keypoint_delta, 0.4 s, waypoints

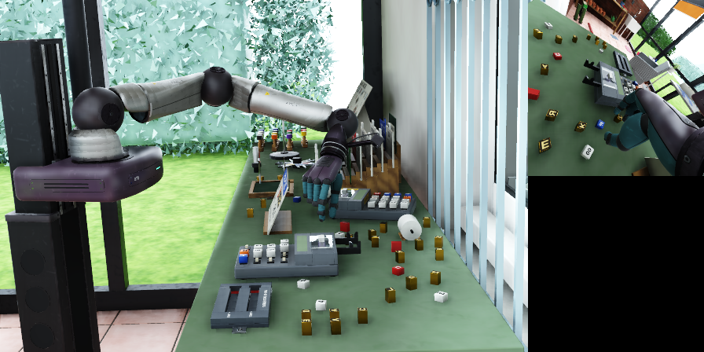R 124 427 1571, -6 99 -11, -49 -13 -86, 25, tips 15 19 125, 15 74 125, 7 44 74, -10 40 66, -21 39 59. Base. Camera 501, -1 21 98, 100 5 0

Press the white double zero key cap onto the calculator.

R536530541497502497481497498t500500500i500501500m500500500r500499500l500501499 B500500500
